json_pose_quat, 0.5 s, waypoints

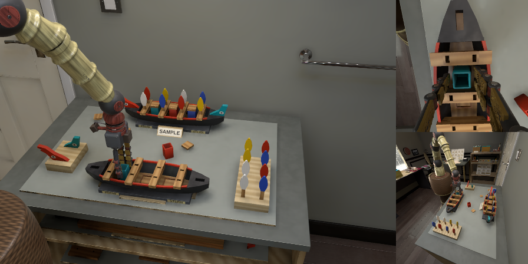R 448 -292 96, -1 1 -100, 100 -2 -1, 52. Base. Camera -464 -735 966, 79 14 -59, 17 -99 -1
{"arm": {"position": [0.448, -0.292, 0.096], "rotation": [0.006, -0.713, -0.702, 0.001], "gripper": 0.052}, "base": [0.000, 0.000, 0.000]}

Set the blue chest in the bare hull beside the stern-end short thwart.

{"arm": {"position": [0.455, -0.288, 0.164], "rotation": [0.003, -0.700, -0.714, 0.003]}}
